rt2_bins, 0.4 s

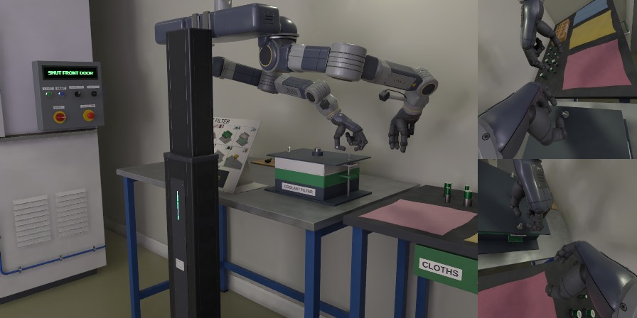R 372 -477 1057, 0 0 -100, 66 76 0, 52, tips 15 13 124, 23 80 126, 7 80 125, -10 41 66, -22 40 59. L 327 -322 1028, 0 -1 -100, -58 82 0, 15, tips 17 -26 107, 18 -68 108, 6 -44 74, -10 -40 66, -22 -39 59. Base. Camera -962 -1181 1270, 66 73 -17, 74 -67 -1

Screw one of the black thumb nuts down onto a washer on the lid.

0 128 128 128 128 128 128 116 128 128 128 128 128 128 128 128 128 128 128 128 128 128 128 128 128 144 128 128 128 214 128 128 128 128 128 128 128 128 128 128 128 128 128 128 128 128 128 128
